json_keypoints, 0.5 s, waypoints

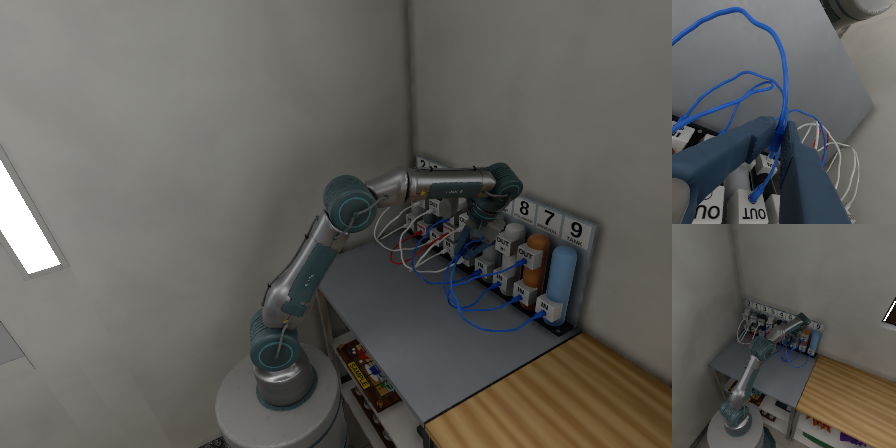R 592 -56 232, -16 36 -92, -35 85 39, 12. Base. Camera -55 -765 867, 33 82 -48, 89 -43 -13
{"arm": {"points": [610.4, -99.4, 342.3, 597.2, -69.6, 225.7, 585.9, -42.5, 238.2]}, "base": [0.0, 0.0, 0.000]}

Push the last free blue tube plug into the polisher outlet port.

{"arm": {"points": [664.5, -118.5, 315.6, 664.3, -82.9, 200.0, 664.5, -56.2, 212.0]}, "base": [-0.1, 0.0, 0.000]}
